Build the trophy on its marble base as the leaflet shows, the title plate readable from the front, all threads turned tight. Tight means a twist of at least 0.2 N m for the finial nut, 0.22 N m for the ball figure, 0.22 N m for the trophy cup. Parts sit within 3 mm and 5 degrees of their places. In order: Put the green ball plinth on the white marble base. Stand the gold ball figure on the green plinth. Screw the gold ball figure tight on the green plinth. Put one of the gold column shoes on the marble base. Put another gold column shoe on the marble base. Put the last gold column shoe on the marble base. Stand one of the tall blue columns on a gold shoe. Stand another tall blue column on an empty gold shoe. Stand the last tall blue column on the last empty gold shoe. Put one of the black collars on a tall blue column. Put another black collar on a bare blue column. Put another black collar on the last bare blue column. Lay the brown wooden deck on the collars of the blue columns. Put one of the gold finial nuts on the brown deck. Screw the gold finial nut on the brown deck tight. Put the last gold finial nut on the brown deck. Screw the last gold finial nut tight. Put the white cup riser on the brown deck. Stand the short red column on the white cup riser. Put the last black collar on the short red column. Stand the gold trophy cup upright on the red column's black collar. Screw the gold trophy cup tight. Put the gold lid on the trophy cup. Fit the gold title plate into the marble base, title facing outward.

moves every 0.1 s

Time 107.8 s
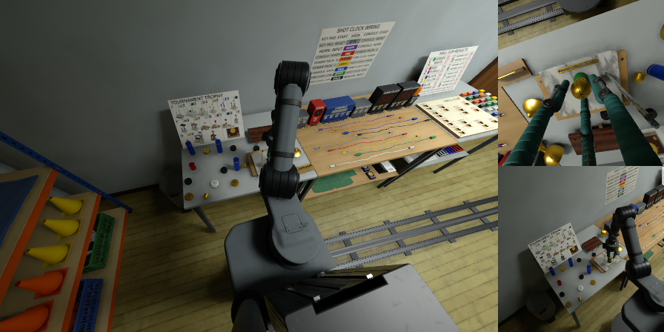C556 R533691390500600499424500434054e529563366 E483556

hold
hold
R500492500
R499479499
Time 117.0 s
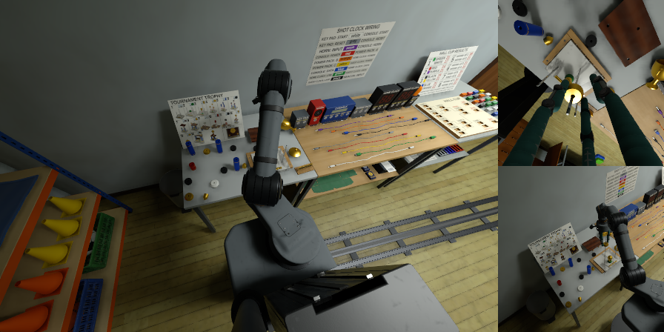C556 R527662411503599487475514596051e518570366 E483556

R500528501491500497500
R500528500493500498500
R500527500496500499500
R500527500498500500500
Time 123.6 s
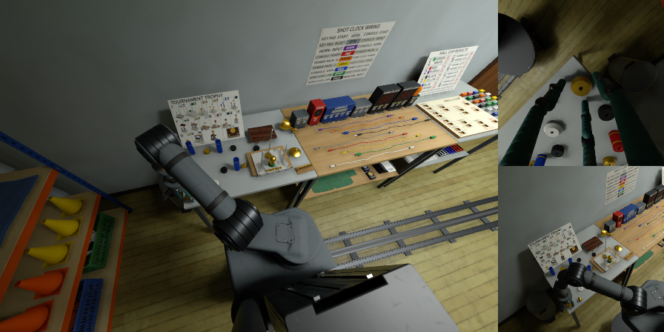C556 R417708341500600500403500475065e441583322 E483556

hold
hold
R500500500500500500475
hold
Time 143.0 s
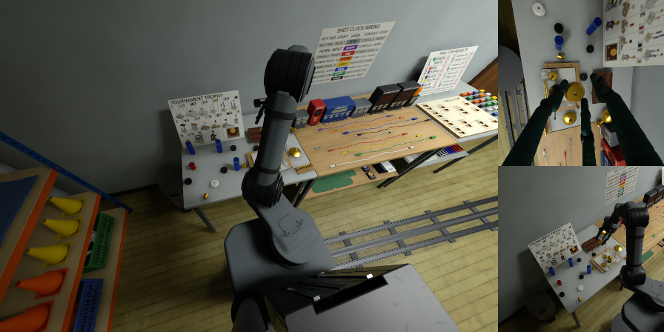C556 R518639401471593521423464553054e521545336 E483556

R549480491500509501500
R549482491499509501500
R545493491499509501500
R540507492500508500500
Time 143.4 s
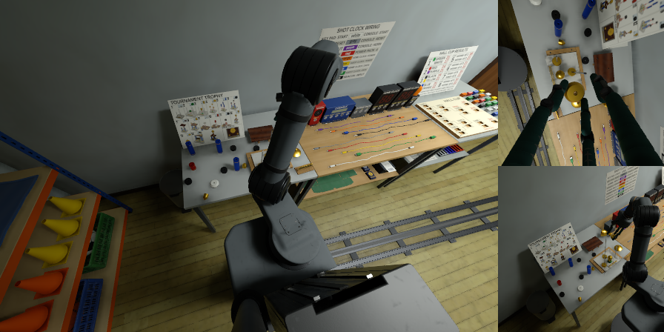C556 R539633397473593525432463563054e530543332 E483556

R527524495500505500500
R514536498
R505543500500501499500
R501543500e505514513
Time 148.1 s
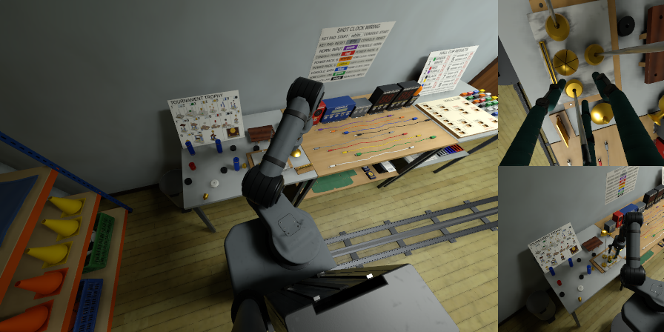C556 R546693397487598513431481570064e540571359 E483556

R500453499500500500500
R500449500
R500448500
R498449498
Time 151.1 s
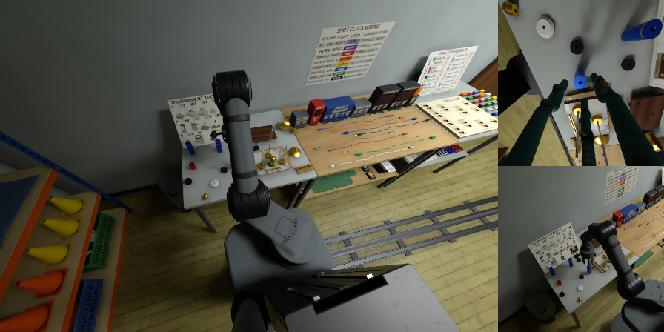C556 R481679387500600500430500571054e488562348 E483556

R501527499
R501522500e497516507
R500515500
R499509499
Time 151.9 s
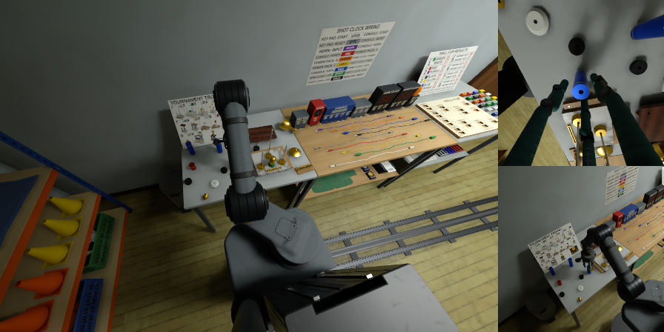C556 R481690386500600500430500571054e487569352 E483556

hold
hold
hold
hold
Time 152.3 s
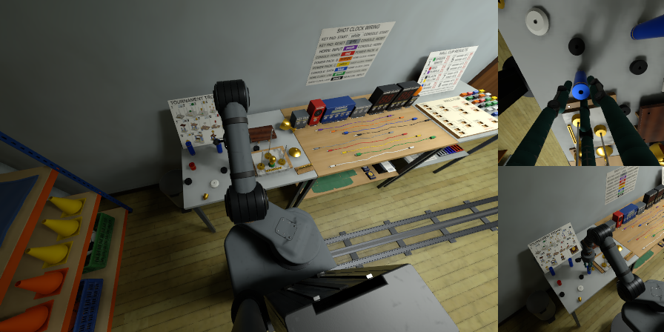C556 R481691387500600500430500571034e487569352 E483556

hold
hold
R500500500500500500495
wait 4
R500487500
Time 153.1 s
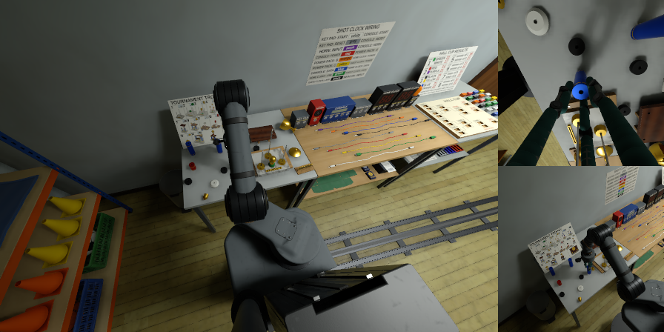C556 R481691387500600500430500571033e487569352 E483556

R500472500
R502459500
R505453501
R514453505
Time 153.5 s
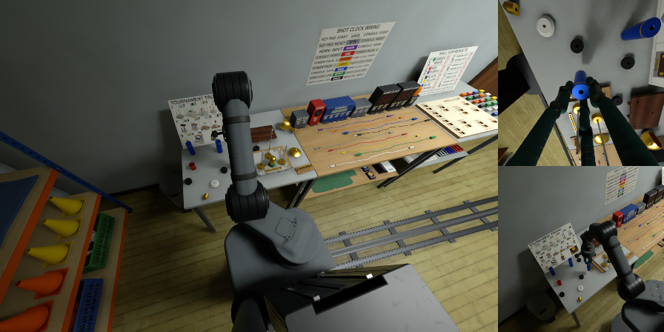C556 R482674387500600501430499571033e489559345 E483556

R524457510
R530460512
R533461513
R533462513
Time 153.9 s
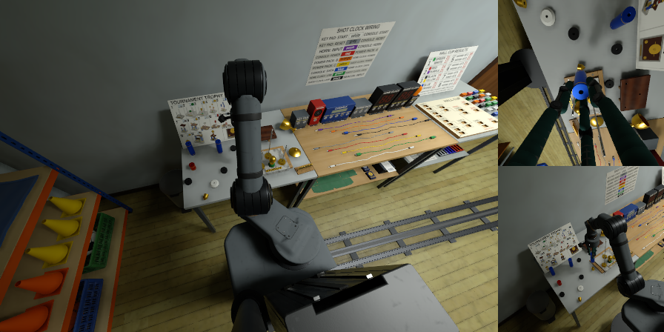C556 R494656391500600501430499571033e498551341 E483556

R533462513
R533462513
R534461513
R534461514
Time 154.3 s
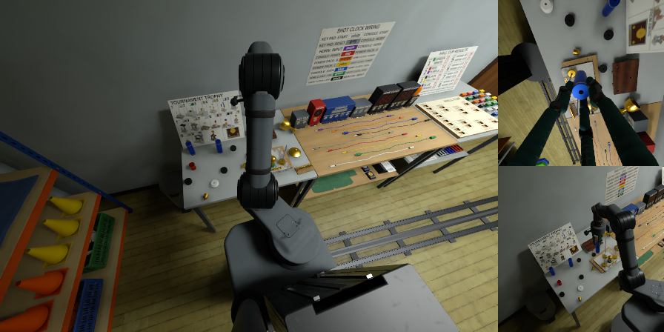C556 R508639397500600500430500571033e507548340 E483556

R533462514
R533462513
R532465512
R528475511
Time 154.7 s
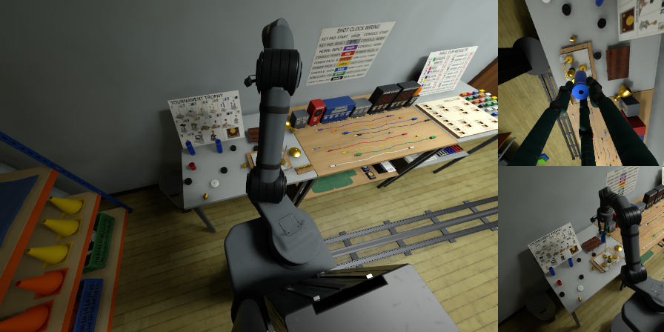C556 R522623402500600500430500571033e516547343 E483556

R522489509
R513505506
R506515503
R502512501
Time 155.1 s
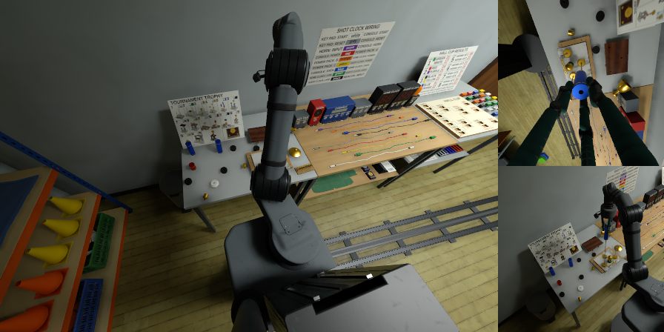C556 R528623405500600500430500571033e520549347 E483556

hold
hold
hold
hold
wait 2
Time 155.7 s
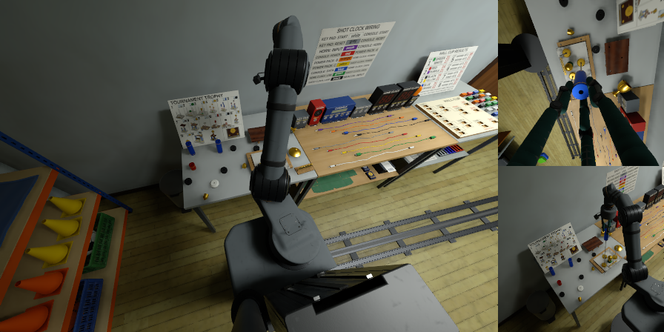C556 R528624405500600500430500571033e520549347 E483556

R500501500
R501503500
R501504500
R501504500
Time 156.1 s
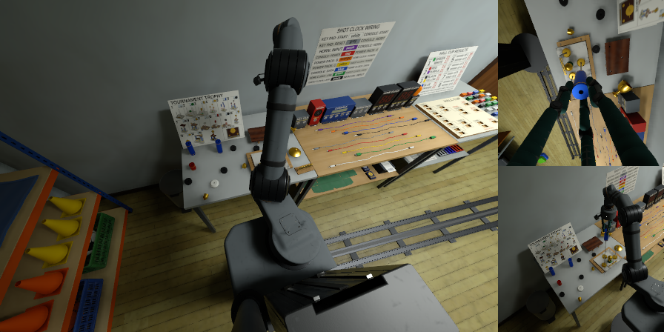C556 R529625405500600500430500571033e520549347 E483556

R500504500
R500505500
hold
R500502500
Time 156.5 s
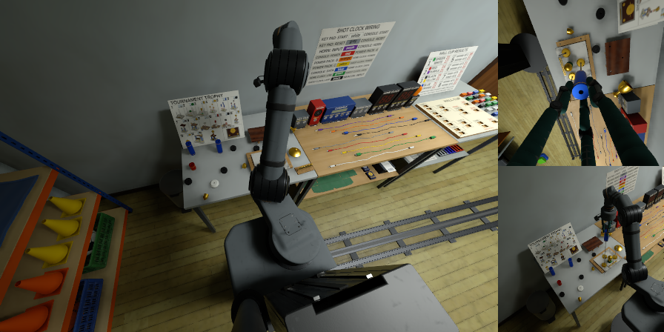C556 R529627405500600500430500571033e520549347 E483556

hold
hold
hold
R500511500
R500524500
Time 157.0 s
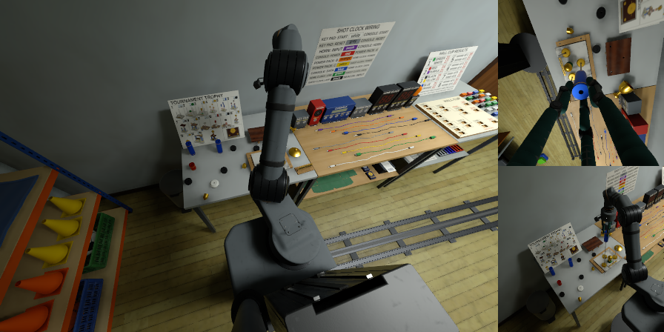C556 R529630405500600500430500571033e520550347 E483556

R500531500
R500532500
R500533500
R500534500
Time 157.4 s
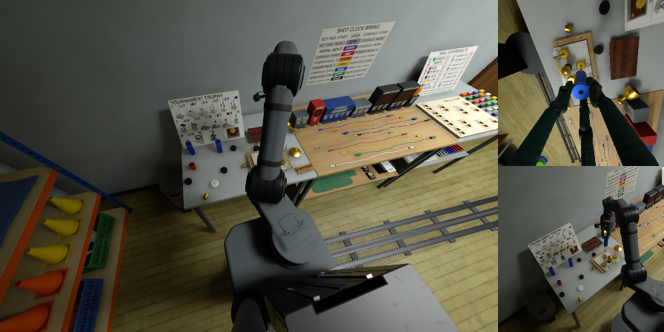C556 R529645405500600500430500571033e519552350 E483556

R500534500
R500533500
R500533500
R500533500
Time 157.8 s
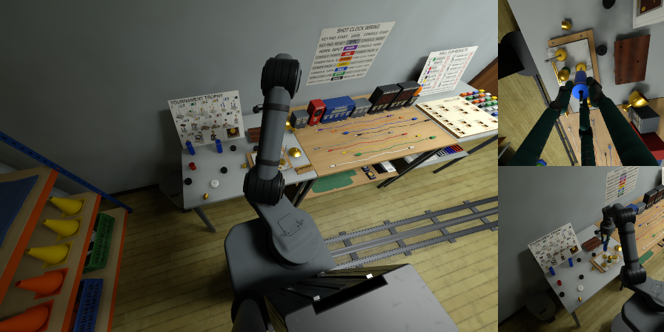C556 R529660405500600500430500571033e519557354 E483556

R500533500e498516509
R500533500
R500530500
R500525500
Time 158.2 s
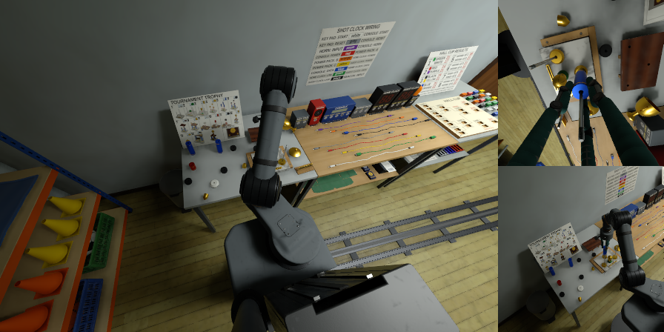C556 R529674405500600500430500571033e519563359 E483556

R501519500
R500514500500500500511
R499507499
hold
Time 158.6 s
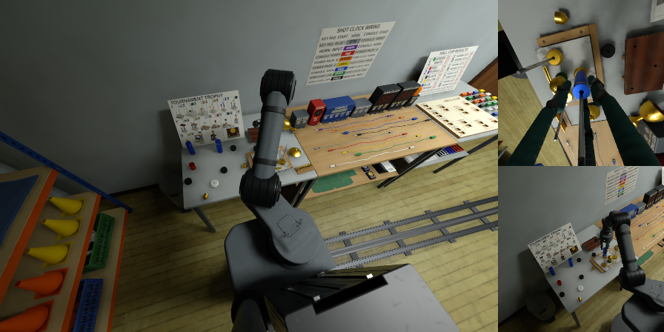C556 R529679405500600500430500571044e520567361 E483556

hold
hold
hold
R500488501
R498475502500500500509
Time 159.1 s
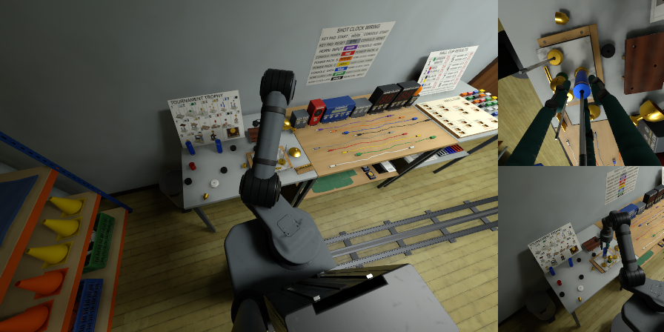C556 R529677405500600500430500571044e520566360 E483556

R490473506
R480480512
R468491520
R460500526
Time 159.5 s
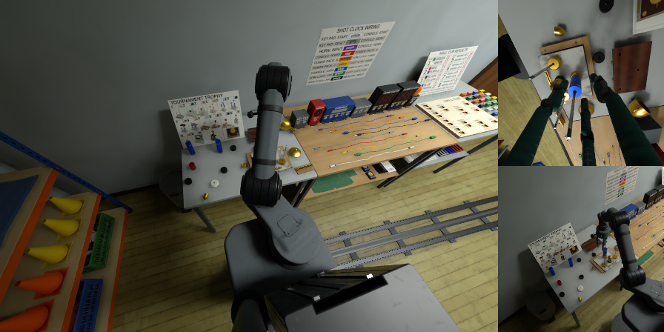C556 R520668410500600500430500571053e515564360 E483556

R456503527
R456503527
R456503527
R456504527
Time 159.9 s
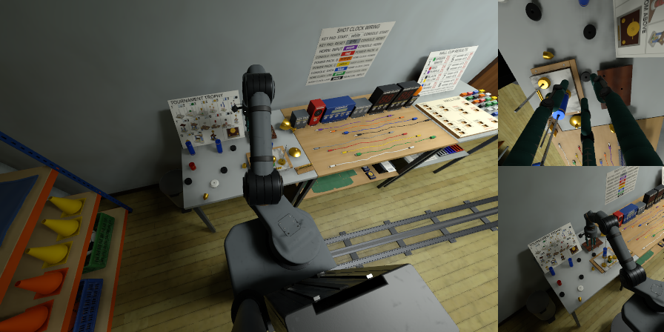C556 R501669422501600499430501571053e505574368 E483556

R455504525
R454504521
R452504508
R451505495
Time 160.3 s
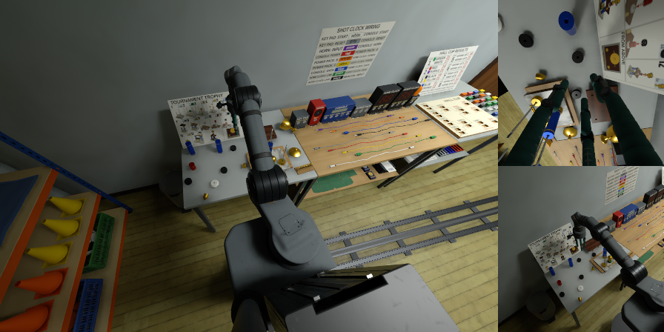C556 R482671429501600499430501572053e495587374 E483556

R450504487
R451504484
R453504485
R458506487
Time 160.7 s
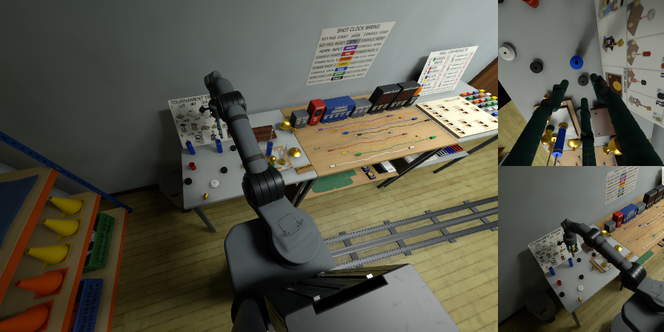C556 R461673424501600500430501571053e483590370 E483556

R471510490
R485514495
R495509499
R499503500
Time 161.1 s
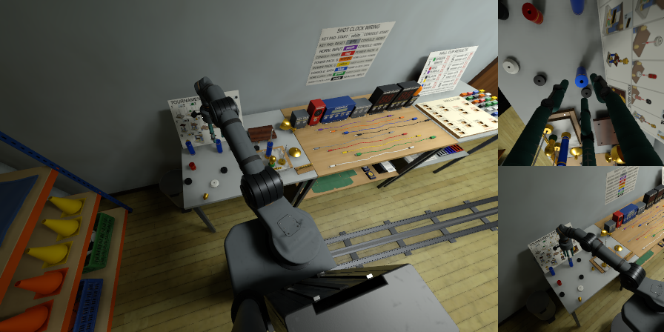C556 R452677420501600500430501572053e478593369 E483556

hold
hold
hold
hold
hold
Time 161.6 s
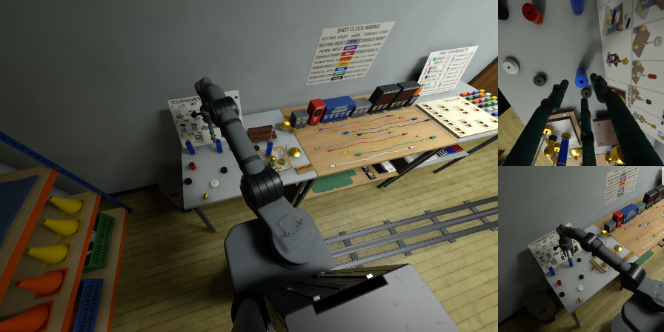C556 R452677421500600500430500571053e478593369 E483556

R500512501
R500524501
R499528501
R499523501
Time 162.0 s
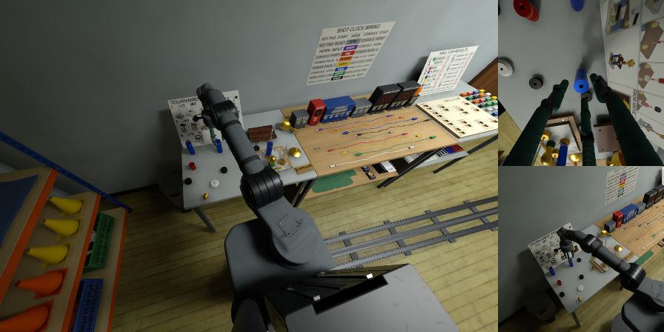C556 R452685421500600500430501571053e477598369 E483556

R500515500
R500509500
hold
hold
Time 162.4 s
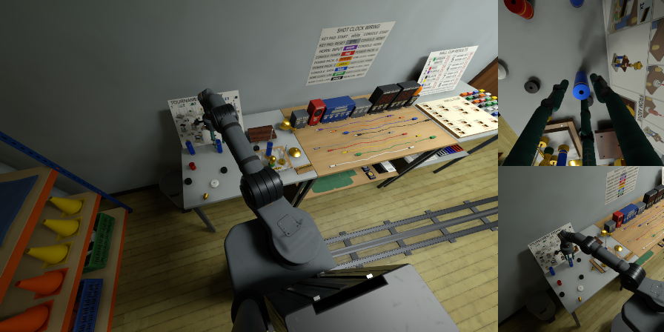C556 R452690421500600500430500571053e477601370 E483556

hold
R500500501500500500476
hold
hold
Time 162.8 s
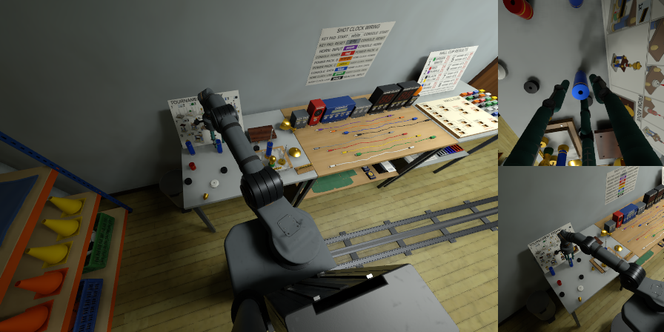C556 R452690421500600500430500571046e477602370 E483556

hold
R500500499
hold
R500500500
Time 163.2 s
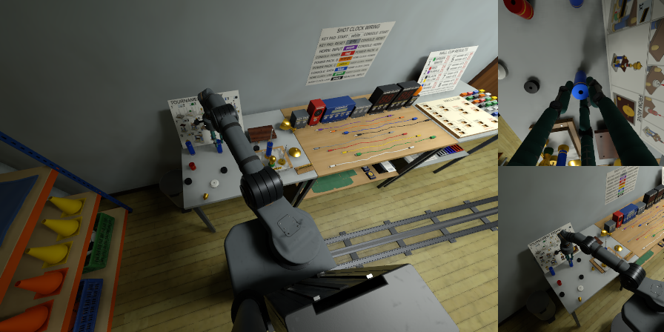C556 R452690421500600500430500571032e477601370 E483556

hold
hold
hold
R500487500500500500497
R501472500500500500497
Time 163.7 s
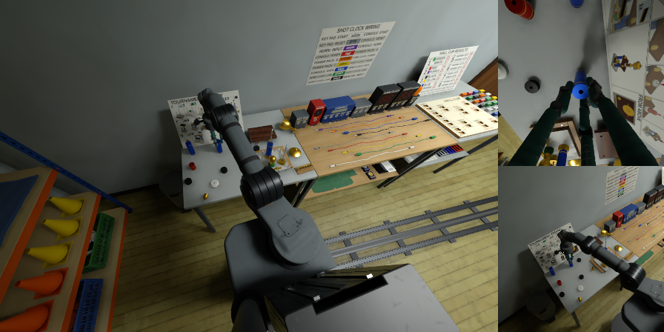C556 R452688421500600500430500571032e477600370 E483556

R503459498501500500497
R509454494500500500497
R521458488
R535468482e517450480
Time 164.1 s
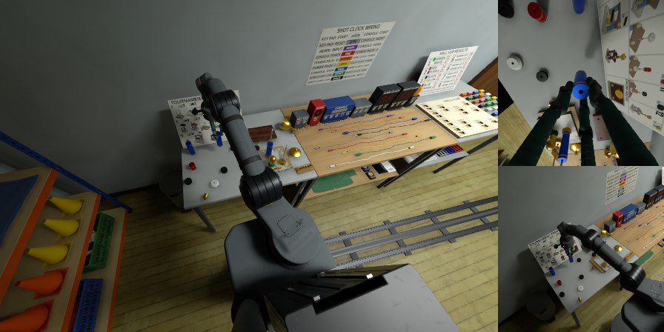C556 R457670419500600501430499571032e480583366 E483556

R541474477
R542476475
R543478476
R543479477
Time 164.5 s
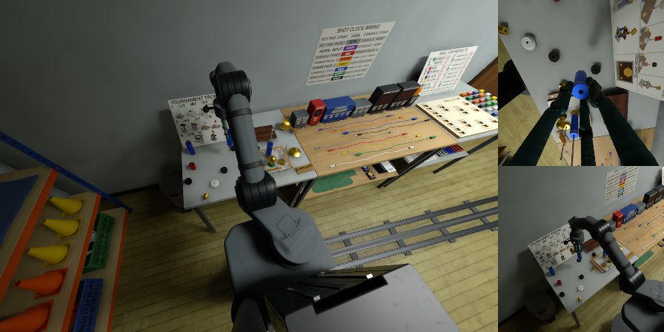C556 R474660409499600501430499571032e490564355 E483556

R544478477
R543478476
R543478477
R544479477
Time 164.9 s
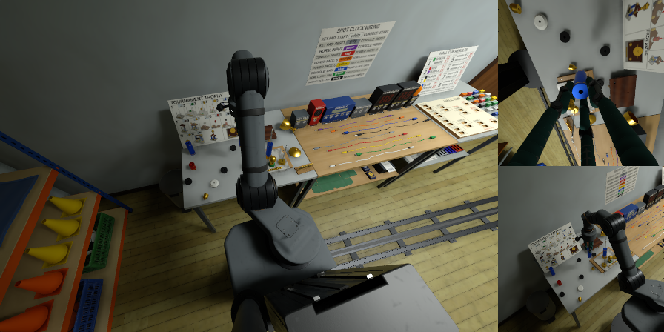C556 R493650399499600501430499571032e500552345 E483556

R544479477
R543479477
R539481479
R534486482
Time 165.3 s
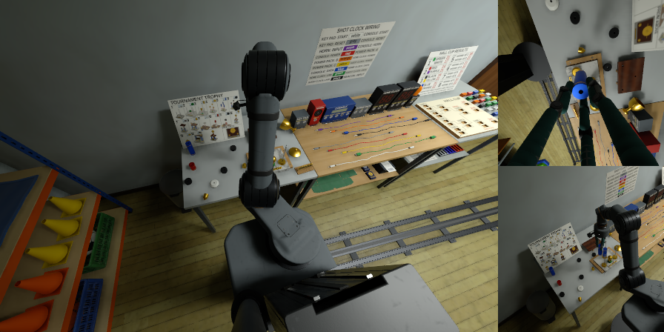C556 R510641389499600501430499571032e508544334 E483556

R523499488
R512510494
R504510498
hold
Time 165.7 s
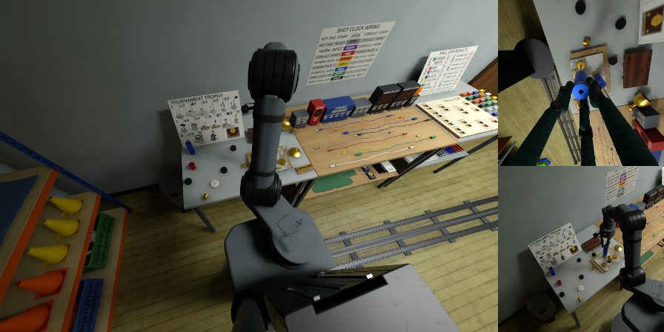C556 R517643385500600500430500571032e511544332 E483556

hold
hold
hold
hold
